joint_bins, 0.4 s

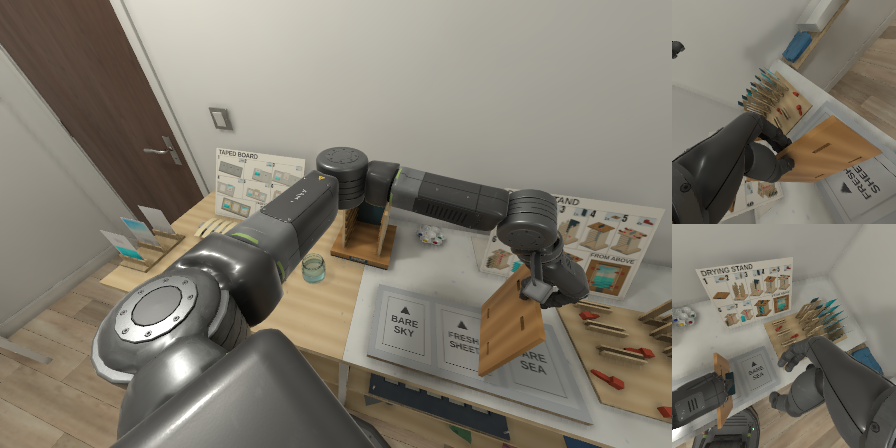R joints 109 35 -80 72 -90 97 -115, 546 -189 458, -26 34 -90, 87 -33 -37, 40, tips 15 19 124, 24 74 125, 6 74 125, -10 40 66, -22 39 60. L joints 90 22 -90 94 74 -53 6, 503 -49 256, 20 6 -98, -39 92 -2, 3, tips 14 -35 125, 25 -53 126, 6 -55 126, -10 -43 56, -22 -42 51. Torso joints 391. Base. Head 46 42. Camera 53 58 670, 52 54 -67, 72 -70 0

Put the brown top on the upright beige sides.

96 117 117 105 144 112 160 106 128 128 128 128 128 128 128 128 128 128 128 128 128 128 128 116 131 121 134 104 143 144 0 129 128 127 128 128 128 128 128 128 128 128 128 128 128 128 130 128 128 128 128 128
